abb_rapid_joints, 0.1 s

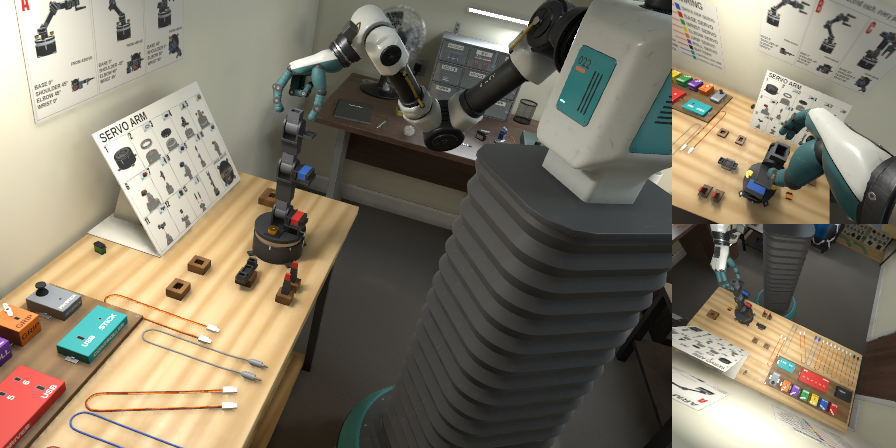R joints 11 30 128 22 -95 53, 465 -313 366, 18 29 -94, 86 -50 2, 56, tips 15 11 124, 23 82 125, 6 82 126, -10 40 66, -21 40 59. Torso joints 450. Base. Camera 685 666 758, -29 -79 -55, -96 23 17
MoveAbsJ [11.5,30.5,128.1,21.8,-94.6,53.0], vmax, fine, tool0;
g_MoveTo 56.1;
Set_thumb [15.2,11.1,124.3];
Set_index [23.4,81.9,125.4];
Set_middle [6.5,82.4,125.5];
Set_ring [-9.7,40.2,65.8];
Set_little [-21.0,39.6,59.4];
Set_torso [450.4];
Set_base [0.0,0.0,0.0];

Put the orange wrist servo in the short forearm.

MoveAbsJ [9.5,40.6,129.3,31.4,-89.7,54.7], vmax, fine, tool0;
Set_thumb [14.5,11.3,124.3];
Set_index [23.4,82.0,125.4];
Set_middle [6.4,82.4,125.6];
Set_ring [-9.7,40.3,65.4];
Set_little [-20.8,39.5,59.3];
